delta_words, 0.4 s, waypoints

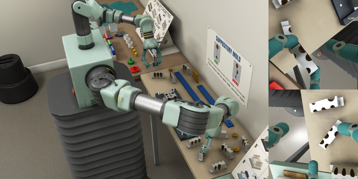R 183 1064 982, -39 91 16, 83 42 -38, 85, tips 0 -50 147, 43 25 147, -44 26 146. L 15 1040 1583, 12 91 -41, 26 -42 -87, 53, tips 0 31 145, 34 -15 146, -33 -15 146. Base. Camera 1164, -6 61 79, 100 10 0

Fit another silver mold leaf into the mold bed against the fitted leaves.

R left 2 down 35 away 3 tipaway 1 ccw 1 close 11t500506500i494496500m507496500 L right 0 close 15t500500500i488502498m511502498 B500500500
